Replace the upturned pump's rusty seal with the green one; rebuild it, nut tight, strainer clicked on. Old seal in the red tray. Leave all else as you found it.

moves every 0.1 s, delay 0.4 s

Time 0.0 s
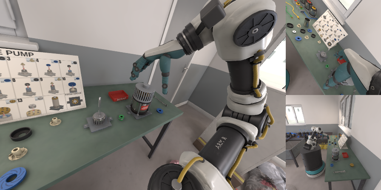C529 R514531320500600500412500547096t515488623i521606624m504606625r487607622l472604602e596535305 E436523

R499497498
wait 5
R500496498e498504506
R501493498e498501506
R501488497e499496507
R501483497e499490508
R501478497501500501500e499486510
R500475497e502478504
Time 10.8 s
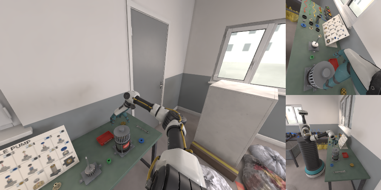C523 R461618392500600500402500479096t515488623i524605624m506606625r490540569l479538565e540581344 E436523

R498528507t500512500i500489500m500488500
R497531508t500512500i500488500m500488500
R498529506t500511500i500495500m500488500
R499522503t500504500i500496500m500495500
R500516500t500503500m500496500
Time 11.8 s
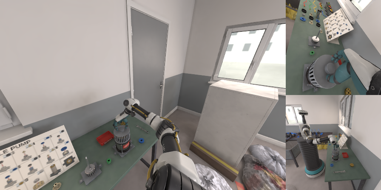C523 R461636397500600499402500479052t515513625i524579626m506580625r490540567l478539560e533594342 E436523

hold
Rt500511500i500488500m500489500
Rt500513500i500488500
Rt500512500i500489500m500489500
Rt501515497i499494498m500495498r500500499l500500499
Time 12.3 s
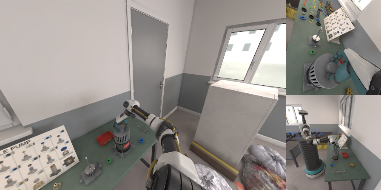C523 R461638397500600500402500479047t515516624i524578625m506578625r490540566l479539560e532595342 E436523

Rt504537485i498483494m500485492r500500497l500500497
Rt508554468i496473488m499475486l501500497
Rt508554467i496472488m499473486r500500497
Rt508555467i496468487m499470486r500500497l501501498
Rl501500498
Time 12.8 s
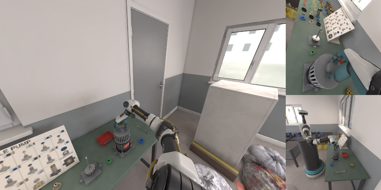C523 R461638397500600500402500479032t515523624i524569625m506570625r490540565l479539558e533595342 E436523

Rt506550472i497472489m497473488r500500497l500500498
Rt506551472r500500497l500500498
Rt505546477i496476491m501478490l500500498
Rt504539483i497480493m502481492r500501497l500501498
Rt503535486i497482494m502483493l500501498
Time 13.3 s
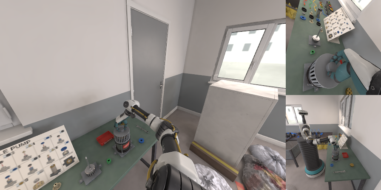C523 R461638397500600500402500479029t516524624i525568625m505569625r490540561l479540555e532595342 E436523

R500494498t503538485i497480494m500482493
R500489498t503539484r499501499l500501499
R500485498
R500481498t503538485r500502499
R502485497t503536486i496481494m500482493
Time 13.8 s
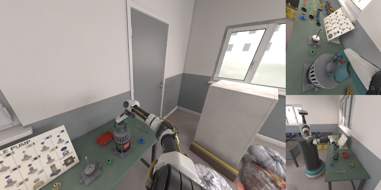C523 R461638397500600500402500479030t516524624i524569625m506569625r490541557l479541552e533595342 E436523

R501490498
hold
hold
Rt504539484i498480493m500481492r499501500
hold
